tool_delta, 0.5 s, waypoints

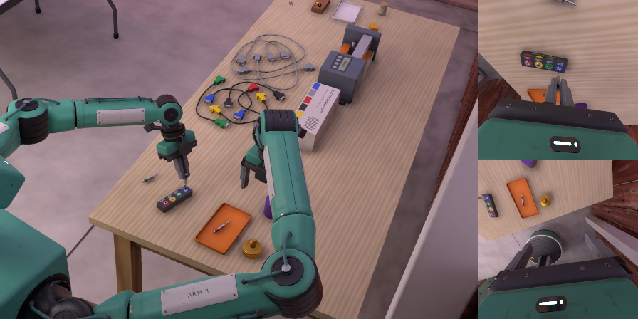R 155 1068 1052, 0 100 0, 84 0 -54, 110. L -50 1310 1355, 25 94 -23, 68 0 73, 8. Camera 1396, 6 67 74, 100 -9 0

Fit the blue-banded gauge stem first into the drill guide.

R500500500500500500500 L502500504500499500498
